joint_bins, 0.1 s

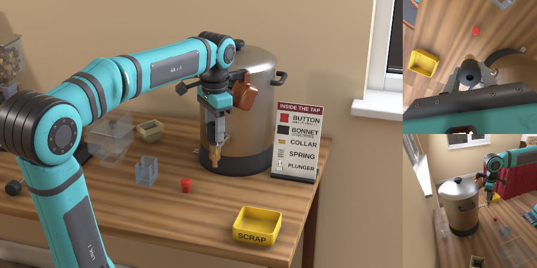R joints 30 -16 113 0 83 30, 435 -217 979, 0 0 -100, 86 50 0, 42. Base. Camera -1035 -331 1731, 89 9 -46, 9 -100 -2

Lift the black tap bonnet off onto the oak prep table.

128 128 123 128 133 128 75 128 128 128
